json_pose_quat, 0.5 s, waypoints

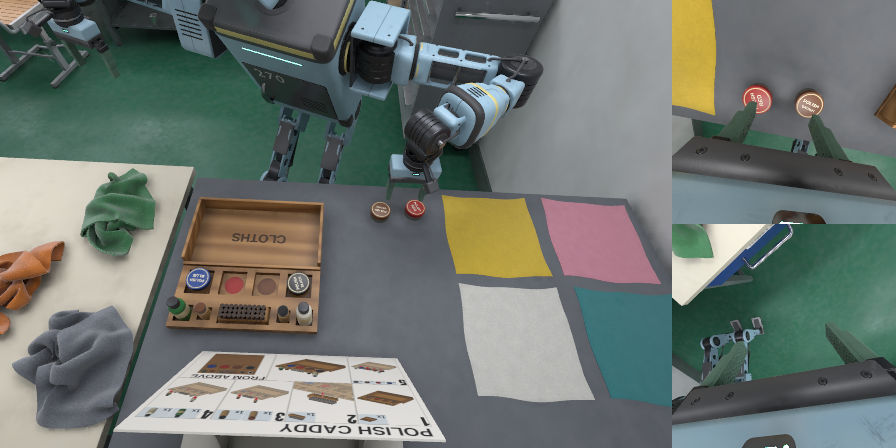R 323 -468 203, 0 0 -100, 0 -100 0, 110. L 310 436 98, 0 0 -100, 37 -93 0, 73. Base. Camera 879 449 770, -52 -18 -84, -38 92 4
{"right": {"position": [0.323, -0.468, 0.203], "rotation": [0.000, -1.000, 0.000, 0.000], "gripper": 0.110}, "left": {"position": [0.310, 0.436, 0.098], "rotation": [0.001, 0.982, 0.189, 0.002], "gripper": 0.073}, "base": [0.000, 0.000, 0.000]}

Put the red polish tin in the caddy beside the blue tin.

{"right": {"position": [0.323, -0.468, 0.204]}, "left": {"position": [0.278, 0.475, 0.065], "rotation": [0.000, 0.983, 0.185, 0.002]}}
